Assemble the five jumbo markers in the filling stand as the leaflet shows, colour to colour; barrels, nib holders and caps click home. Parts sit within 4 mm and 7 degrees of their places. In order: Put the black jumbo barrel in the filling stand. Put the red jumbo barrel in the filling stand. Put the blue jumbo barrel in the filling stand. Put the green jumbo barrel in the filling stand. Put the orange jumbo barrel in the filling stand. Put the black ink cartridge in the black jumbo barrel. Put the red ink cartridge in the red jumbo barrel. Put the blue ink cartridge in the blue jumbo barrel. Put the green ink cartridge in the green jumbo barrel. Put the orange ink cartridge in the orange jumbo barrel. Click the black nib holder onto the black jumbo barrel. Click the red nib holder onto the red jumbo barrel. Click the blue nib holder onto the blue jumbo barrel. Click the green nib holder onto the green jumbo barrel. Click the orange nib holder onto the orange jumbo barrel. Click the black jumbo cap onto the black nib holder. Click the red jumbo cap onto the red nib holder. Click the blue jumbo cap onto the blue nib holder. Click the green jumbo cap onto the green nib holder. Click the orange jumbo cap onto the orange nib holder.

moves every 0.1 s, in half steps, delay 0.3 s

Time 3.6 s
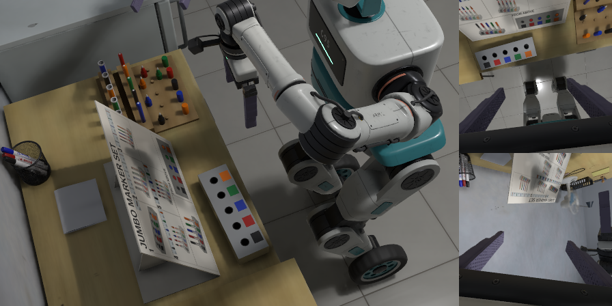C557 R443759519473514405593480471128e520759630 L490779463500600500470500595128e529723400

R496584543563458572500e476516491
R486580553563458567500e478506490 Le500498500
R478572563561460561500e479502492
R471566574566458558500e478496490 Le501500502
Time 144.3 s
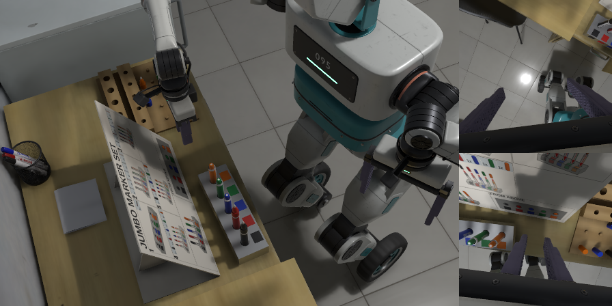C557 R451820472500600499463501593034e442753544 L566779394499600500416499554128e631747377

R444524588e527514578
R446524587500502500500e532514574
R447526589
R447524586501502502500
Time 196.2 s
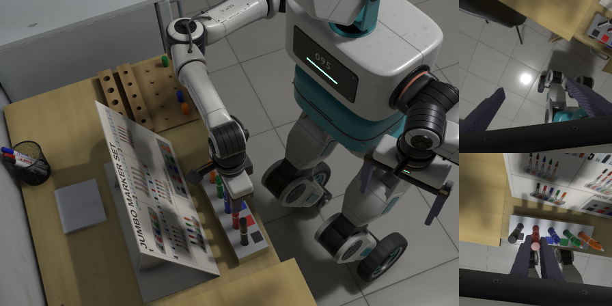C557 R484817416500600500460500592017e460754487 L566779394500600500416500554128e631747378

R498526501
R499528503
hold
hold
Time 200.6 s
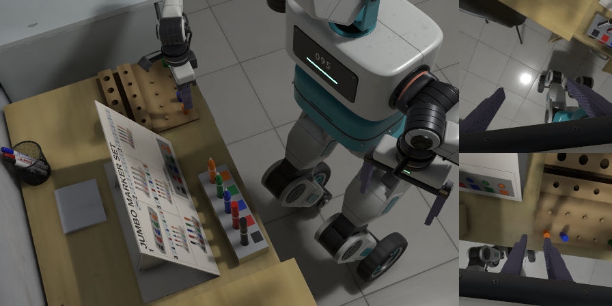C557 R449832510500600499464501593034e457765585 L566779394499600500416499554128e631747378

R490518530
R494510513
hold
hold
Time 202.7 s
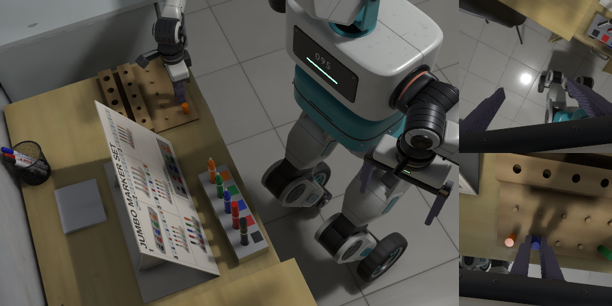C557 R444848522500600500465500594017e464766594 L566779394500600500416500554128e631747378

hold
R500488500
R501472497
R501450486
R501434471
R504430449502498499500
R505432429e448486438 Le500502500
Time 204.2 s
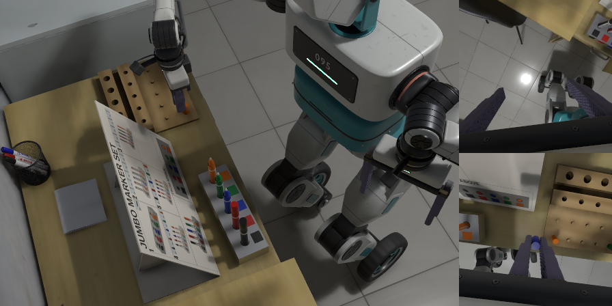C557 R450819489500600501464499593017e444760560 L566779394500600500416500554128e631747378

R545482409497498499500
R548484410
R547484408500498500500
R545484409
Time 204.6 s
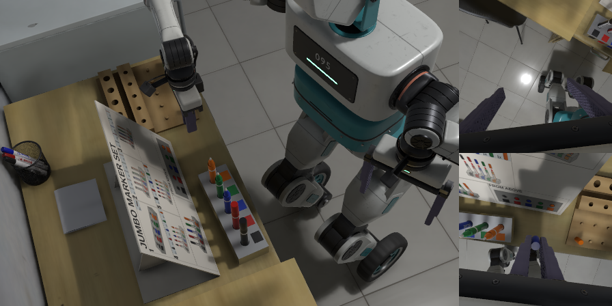C557 R459814468500600500462500593017e441755537 L566779394500600500416500554128e631747378

R545482409498498501500
R546482411496496500500
R543486417
R535490427
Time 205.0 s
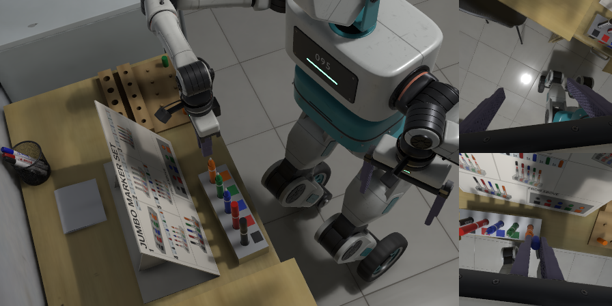C557 R469810447500600501461499592017e446752514 L566779394500600500416500554128e631747378

R524496448
R516502469
hold
R501502497500500500500
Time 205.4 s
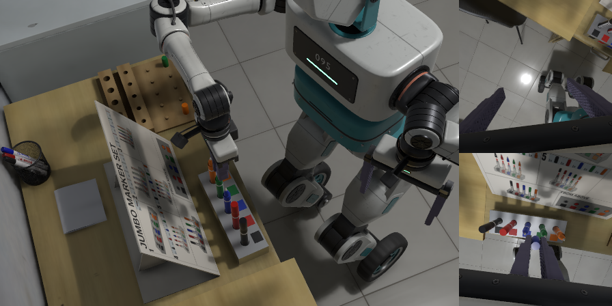C557 R477807431500600500460500592017e451750501 L566779394500600500416500554128e631747378

hold
hold
R499512503
R498522504
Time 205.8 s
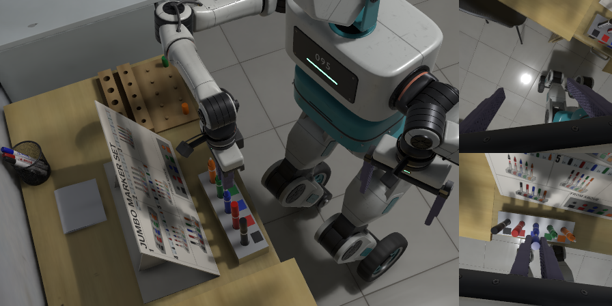C557 R479808427500600500460500592017e454750497 L566779394500600500416500554128e631747378

R498524501
R499520498
R500520500
R500522500
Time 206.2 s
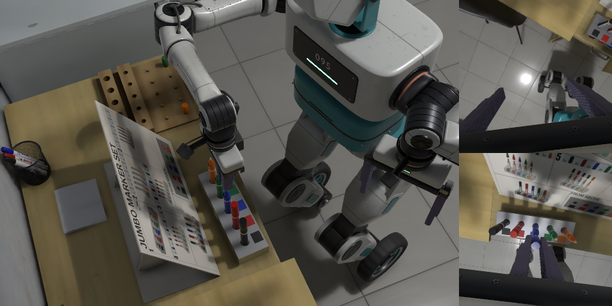C557 R479810428500600500460500592017e453751498 L566779394500600500416500554128e631747378

R498524501
R500524500
R500526500
R501526502
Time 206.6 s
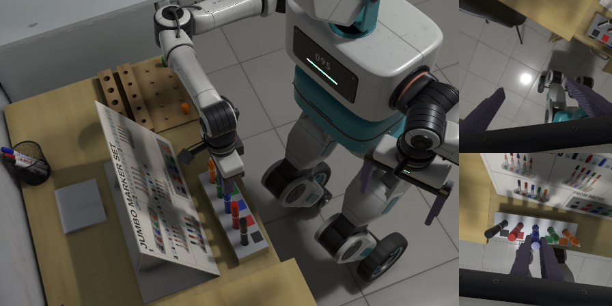C557 R479816428500600500460500592017e453755498 L566779394500600500416500554128e631747378

R499524503
R499524503
R499526503
hold
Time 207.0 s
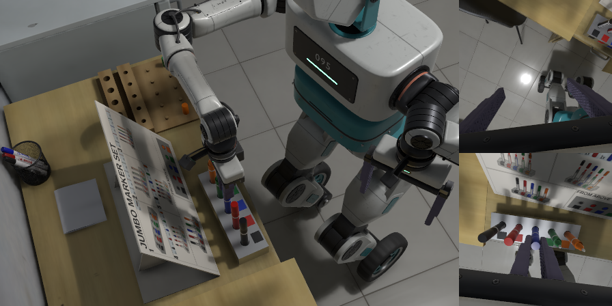C557 R479820428499600499460500592017e452757498 L566779394499600500416500554128e631747378

hold
R499524503
R499522503
R501514502
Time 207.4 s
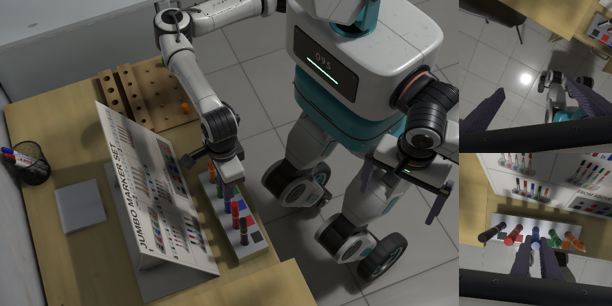C557 R479820428499600499460501592017e452757498 L567779395499600500416500554128e631747378

R500506500
R500500500e502492499
R500496500
hold
hold
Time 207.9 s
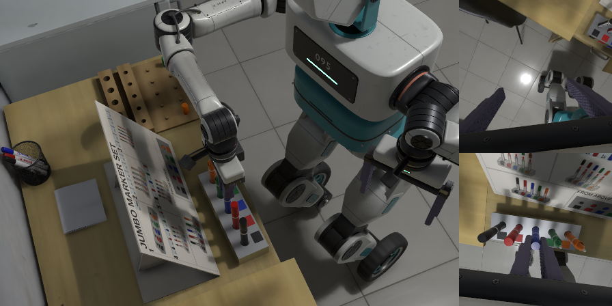C557 R479820428500600500460500592017e452756498 L566779394500600500416500554128e631747378

R500496500500500500517
hold
hold
hold
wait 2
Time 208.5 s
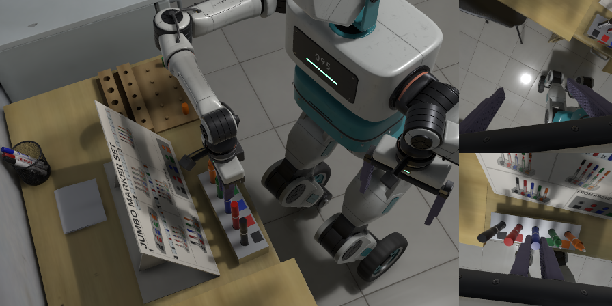C557 R479820428500600500460500592023e452756498 L566779394500600500416500554128e631747378

R500494500
R500482500
R499462506
R497440514
R487442536
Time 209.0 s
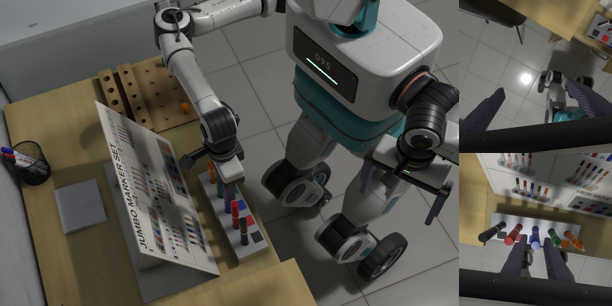C557 R479819428500600500460500592034e452755498 L566779394500600500416500554128e631747378

R475464567
R465490588
R463510593502502499500
R464524595
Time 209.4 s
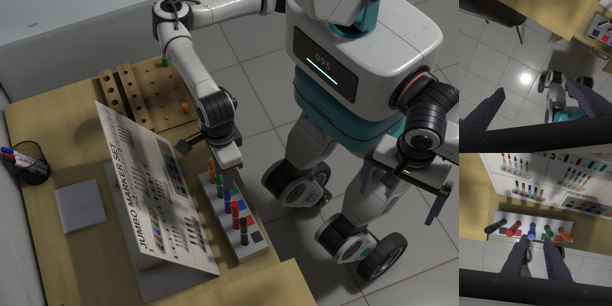C557 R478808432500600500460500592034e451750502 L566779394500600500416500554128e631747378

R464528595
R464526595e484514599
R466524594502502499500
R466524594
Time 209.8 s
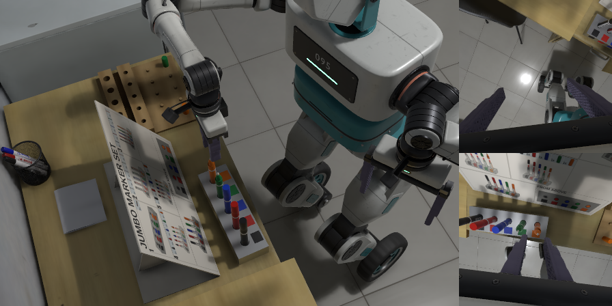C557 R469810454500600499461501592034e442754527 L566779394499600500416499554128e631747378

R463526593
R463524593501502502500
R466524594
R466524594
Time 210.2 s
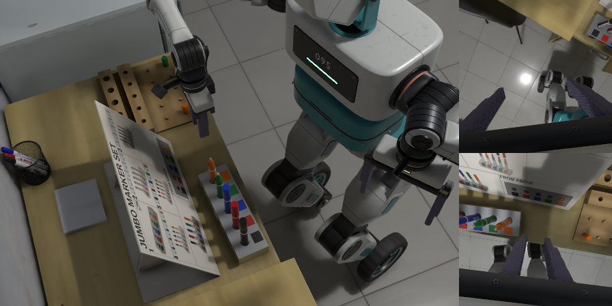C557 R461815475500600499461501592034e442758551 L566779394499600500416499554128e631747378

R464526595
R463524593502502499500
R463524593
R463524593
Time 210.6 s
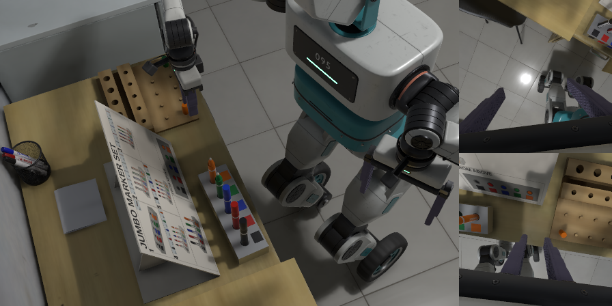C557 R454821497500600499462501593034e450762575 L566779394499600500416499554128e631747378

R466524594503502501500
R466524594
R463524593
R463524593e561504549
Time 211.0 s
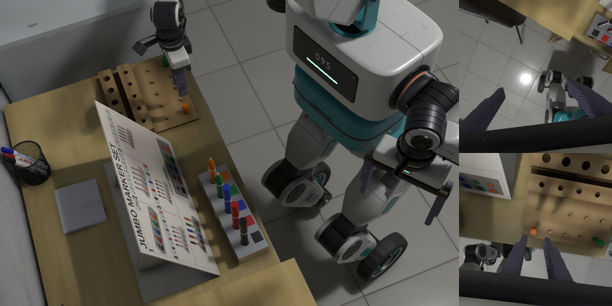C557 R445827518500600499463501593034e464764593 L566779394499600500416499554128e631747378

R464524595500502500500e558506542
R466524589e550504532
R469524580e538500524
R477522561e526498515
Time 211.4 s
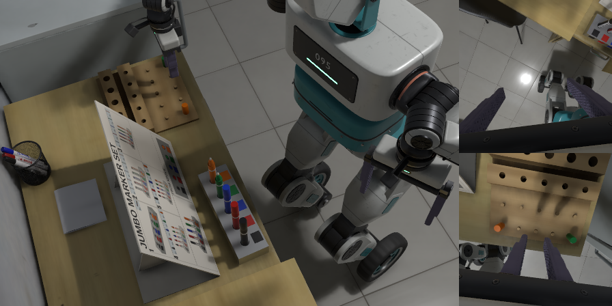C557 R439831536500600500464500593034e475765602 L566779394500600500416500554128e631747378

R485518540e514498508
R492512521e505500504
Re501500502
hold
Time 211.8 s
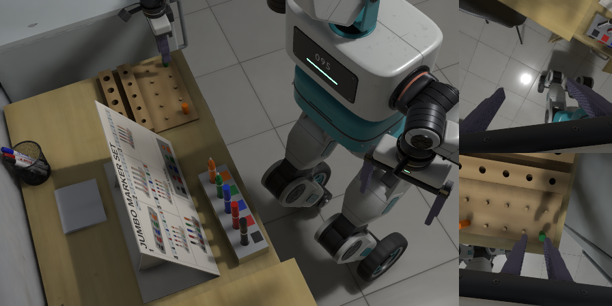C557 R432837555500600499465501594034e485765608 L566779394500600500416500554128e631747378

hold
hold
R499510498
R499522498
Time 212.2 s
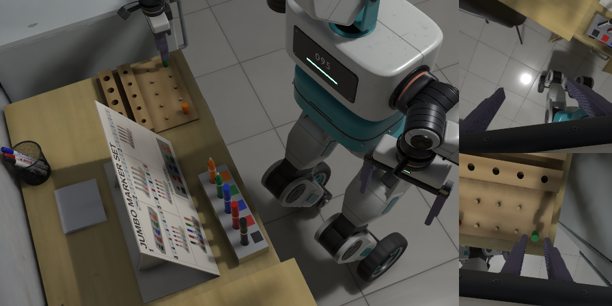C557 R431838556500600500465501594034e486765608 L566779394500600500416500554128e631747378

R502536499
R502542499501502502500
R500534500
R500522500500500500500
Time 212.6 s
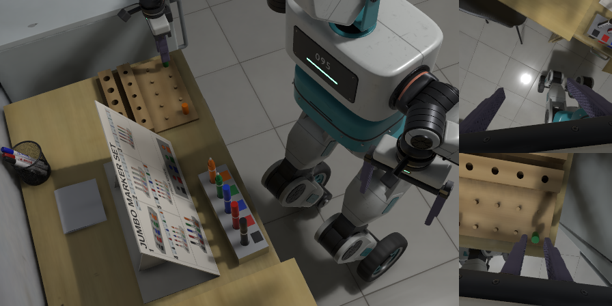C557 R431841556500600500465500594034e485765608 L566779394500600500416500554128e631747378

R500512500
hold
hold
R500498500500500500466
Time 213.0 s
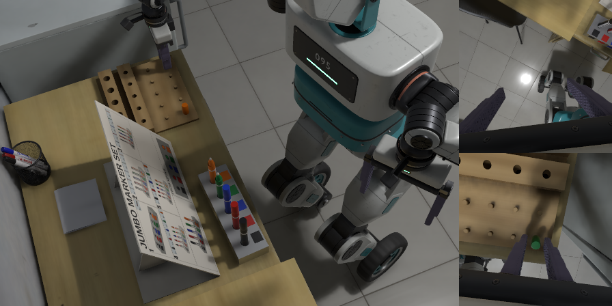C557 R431848556500600500465500594034e484764607 L566779394500600500416500554128e631747378

hold
R500500500
hold
hold
hold
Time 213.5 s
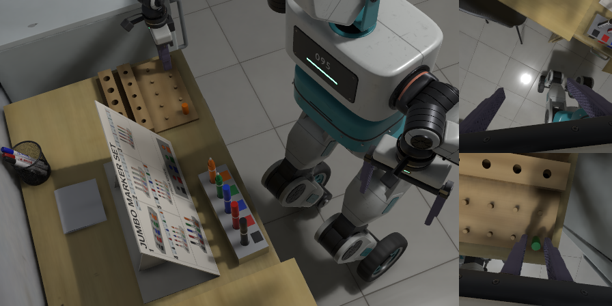C557 R431848556500600500465500594034e484764607 L566779394500600500416500554128e631747378

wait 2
R500486500
R501472494
R507456472
R511444446
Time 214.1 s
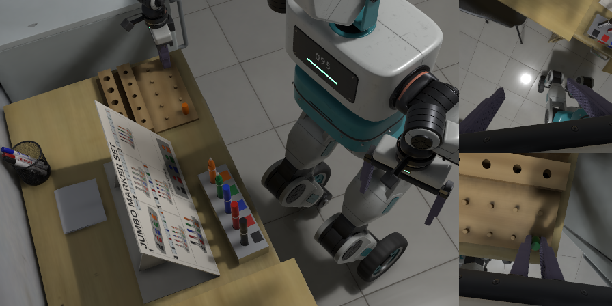C557 R431848556500600500465500594017e484764607 L566779394500600500416500554128e631747378

R518444423
R522452409500498500500
R523456404
R522458402499498498500
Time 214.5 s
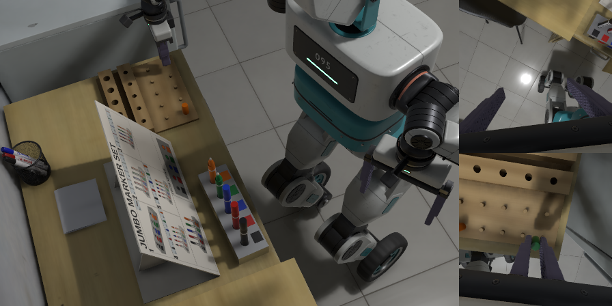C557 R433839550499600500465500594017e482764606 L566779394500600500416500554128e631747378

R524458401499498498500
R524458401
R526460402500498500500e435484425 Le500500500
R528464401e440478422
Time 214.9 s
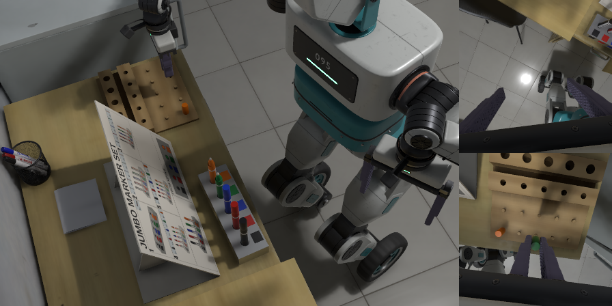C557 R438827526500600500464499593017e464764593 L566779394500600500416500554128e631747378

R529466402e447476413
R534470402499498498500e452482407
R536472403e460484405
R541476402e468480402
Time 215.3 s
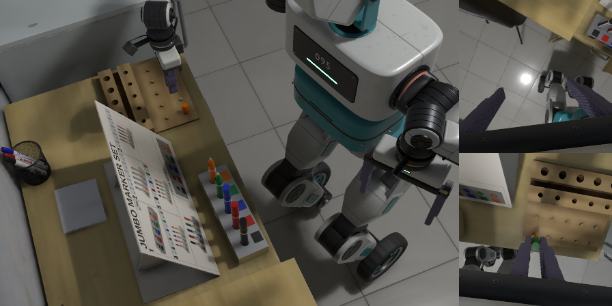C557 R443820507499600501463499593017e453762580 L566779394500600500416500554128e631747378

R542478401498498501500
R543482403
R546486403
R548488402497498499500
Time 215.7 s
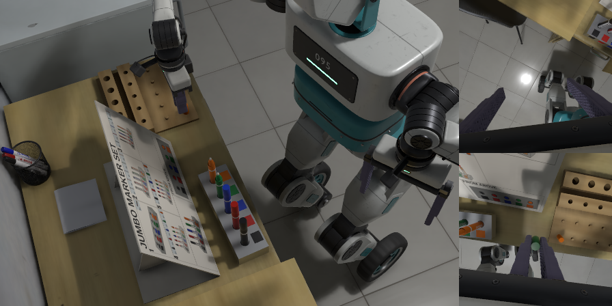C557 R452813482500600501462499593017e442756552 L566779394500600500416500554128e631746378

R549488404e509484400
R550488406e518482400
R546490411498498501500e523484408
R540494419
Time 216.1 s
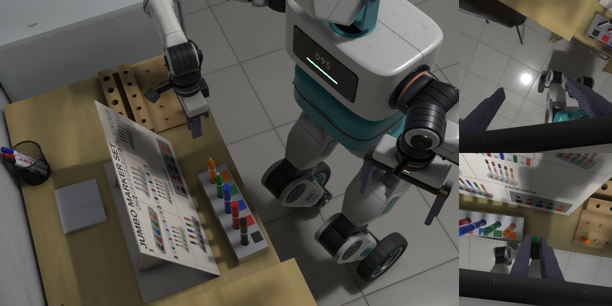C557 R461810463500600501461499592017e442754533 L566779394500600500416500554128e631747378

R528500443
R517504466
R508504486
hold
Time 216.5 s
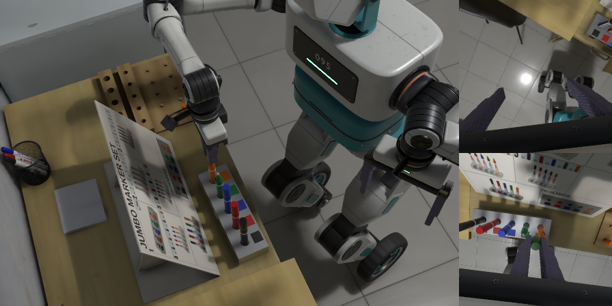C557 R472808441499600501460499592017e447750510 L566779394500600500416500554128e631747378

hold
hold
R501510502
R499520503
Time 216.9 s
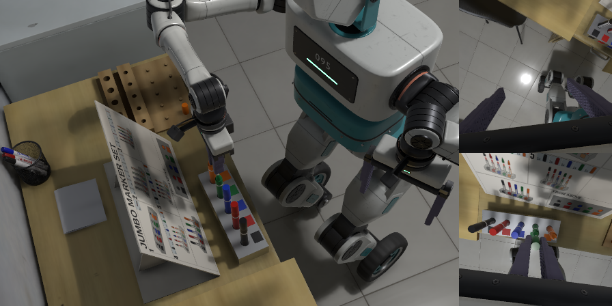C557 R474808438499600500460500592017e448750508 L566779394500600500416500554128e631747378

R499524503
R500522500
R500520500
R500520500
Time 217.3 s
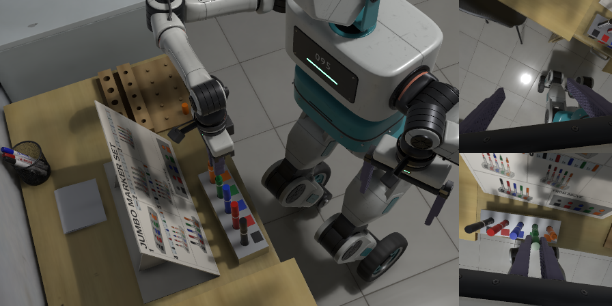C557 R474812439499600500460500592017e448752508 L566779394500600500416500554128e631747378

R500522500
R500524500
R500526500
R500526500
